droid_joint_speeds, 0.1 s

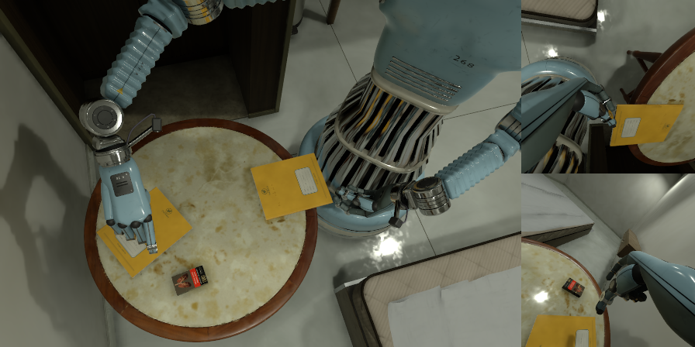R joints 56 72 -52 62 -46 47 107, 651 -351 703, 3 -1 -100, 67 74 1, 37, tips 16 47 128, 16 131 128, 7 69 82, -9 63 71, -20 61 62. L joints -4 16 -24 112 42 -73 112, 298 -29 522, 1 -100 -7, 0 -7 100, 19, tips 16 -73 127, 25 -108 127, 6 -109 127, -11 -109 122, -28 -112 106. Torso joints 227. Camera 757 -65 1501, -38 -17 -91, -49 87 4

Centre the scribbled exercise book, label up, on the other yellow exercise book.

[0.00, 0.00, 0.00, 0.00, 0.00, 0.00, 0.00, 0.66, 0.000, 0.000, 0.000, 0.000, 0.000, 0.000, 0.000, 0.000, 0.000, 0.000, 0.000, 0.000, 0.000, 0.000, 0.000, 0.04, -0.02, 0.01, -0.24, 0.11, 0.13, -0.16, 0.79, 0.000, 0.000, 0.000, 0.000, 0.000, 0.000, 0.000, 0.000, 0.000, 0.000, 0.000, 0.000, 0.000, 0.000, 0.000, 0.000]
